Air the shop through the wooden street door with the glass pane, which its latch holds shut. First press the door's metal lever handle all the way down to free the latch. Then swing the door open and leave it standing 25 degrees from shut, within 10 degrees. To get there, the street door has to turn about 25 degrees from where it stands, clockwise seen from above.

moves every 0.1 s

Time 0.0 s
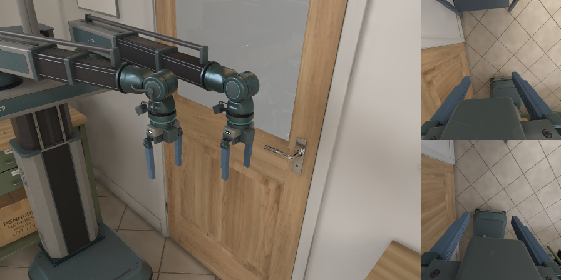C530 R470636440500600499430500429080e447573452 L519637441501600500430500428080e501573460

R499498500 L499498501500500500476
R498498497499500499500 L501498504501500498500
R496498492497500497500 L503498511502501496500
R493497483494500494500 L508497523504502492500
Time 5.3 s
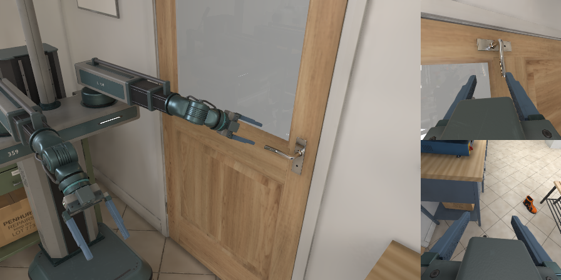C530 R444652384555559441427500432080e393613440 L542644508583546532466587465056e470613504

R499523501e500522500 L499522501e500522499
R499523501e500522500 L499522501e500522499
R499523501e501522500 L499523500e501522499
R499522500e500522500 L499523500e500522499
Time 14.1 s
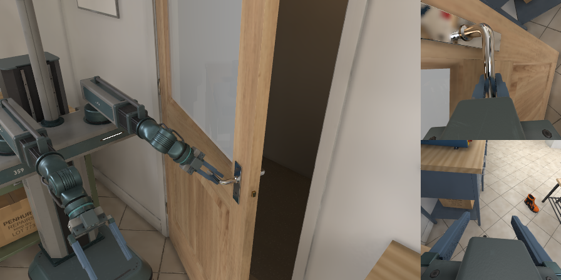C530 R444668384556557440427500432080e393632440 L508674483574567511444569455016e446632496

L474491493502511496500
L480493496502509496500
L486494499501506497500
L491496501500504498500
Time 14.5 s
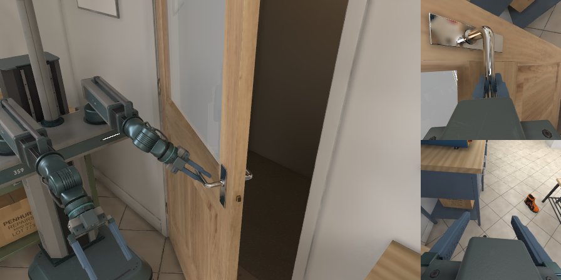C530 R444668384556557440427500432080e393632440 L499671479578563504442574465016e436632498

L496497503500502499500
L498498504
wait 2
L498498504499500500540
hold
L498497503500500499500
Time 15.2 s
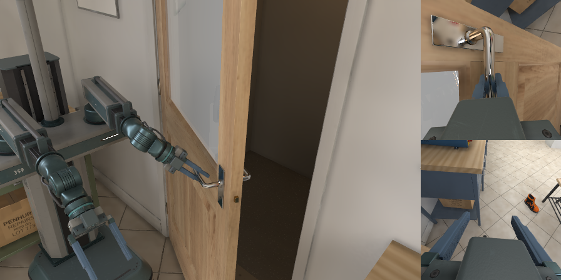C530 R444668384556557440427500432080e393632440 L498671479579562502442575466016e435632499

L497497503
L497497503
L498496501499501499500
L497494500500501498500
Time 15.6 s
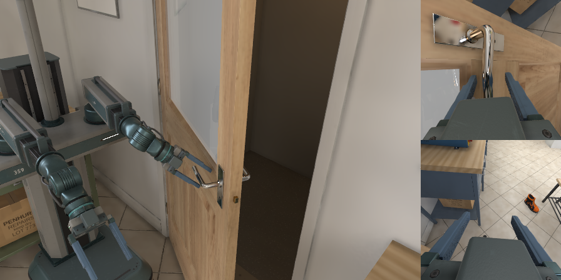C530 R444668384556557440427500432080e393632440 L497670479579561502443575466054e434632500

R499498501 L494491499500500496500
L483485494500500492500
L474479491501500489500
L471480490502500490500
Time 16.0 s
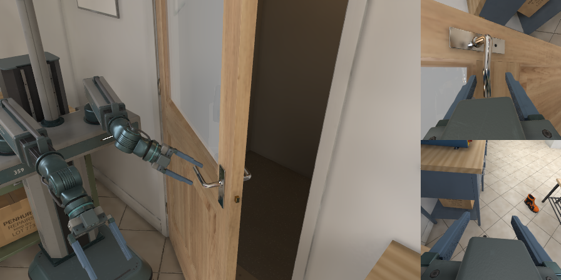C530 R444668384556557440427500432080e393632440 L489663476586551503453582468056e425632498

L472484491501500493500
L476490492501500495500
L480493493
L486496495500501499500
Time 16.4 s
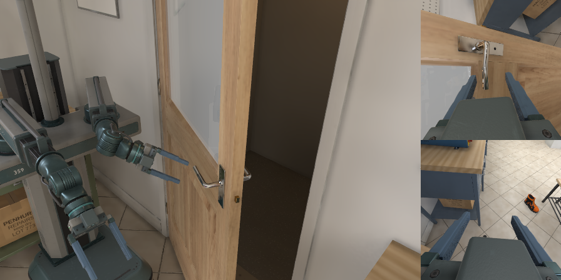C530 R444668384556557440427500432080e393632440 L480660473589545503458585469056e415632494

L492497498
L496498500500500500500
L499499500
hold
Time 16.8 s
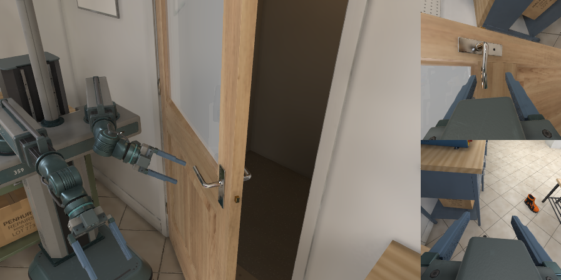C530 R444668384556557440427500432080e393632440 L478660472590544503458586469056e413632494

hold
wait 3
L500499502
hold
hold
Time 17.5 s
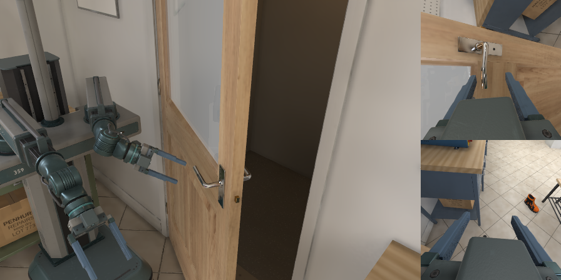C530 R444668384556557440427500432080e393632440 L478660472589545503458585469056e414632494

hold
hold
hold
hold
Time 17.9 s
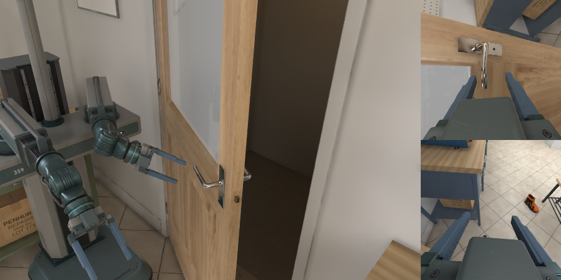C530 R444668384556557440427500432080e393632440 L478660472589545503458586469056e414632494

hold
hold
hold
hold
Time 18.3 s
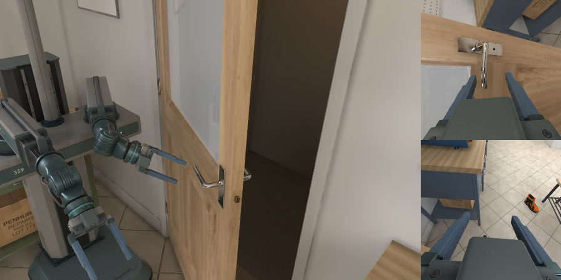C530 R444668384556557440427500432080e393632440 L478660472589545503458586469056e414632494

done
